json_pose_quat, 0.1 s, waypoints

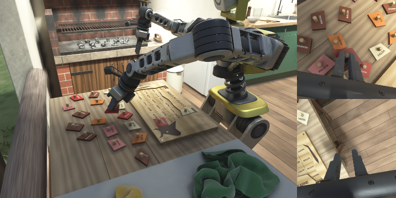R 315 -422 171, 24 -4 -97, -15 -99 1, 25. L 531 1 81, 40 -42 -81, -73 -68 -1, 10. Base. Camera 613 746 498, -26 -84 -47, -95 30 0
{"right": {"position": [0.315, -0.422, 0.171], "rotation": [0.011, 0.990, -0.072, 0.122], "gripper": 0.025}, "left": {"position": [0.531, 0.001, 0.081], "rotation": [0.116, 0.872, -0.382, 0.282], "gripper": 0.010}, "base": [0.000, 0.000, 0.000]}

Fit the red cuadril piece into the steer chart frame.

{"left": {"position": [0.500, -0.040, 0.081], "rotation": [0.110, 0.886, -0.350, 0.282], "gripper": 0.008}}
